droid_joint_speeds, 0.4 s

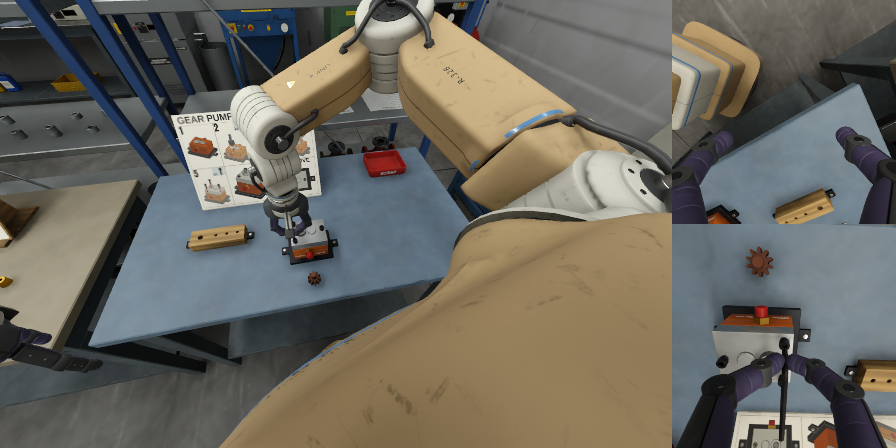R joints 105 19 -115 105 -70 2 115, 394 -187 136, 11 -5 -99, 50 86 1, 0, tips 0 -7 145, 0 9 146. L joints 114 29 -116 102 -71 17 12, 401 236 191, 1 -2 -100, 86 50 0, 97, tips 0 57 146, 0 -56 146. Torso joints 596. Base. Head -41 52. Camera 74 -49 598, 46 -41 -79, -66 -75 0

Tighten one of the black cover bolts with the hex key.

[-0.03, -0.22, -0.06, 0.25, -0.14, -0.42, 0.45, 1.00, 0.000, 0.000, 0.000, 0.000, 0.000, 0.000, 0.00, 0.00, 0.00, 0.00, 0.00, 0.00, 0.00, 0.23, 0.000, 0.000, 0.000, 0.000, 0.000, 0.000, 0.000, 0.000, 0.000, 0.000, 0.00, 0.00]
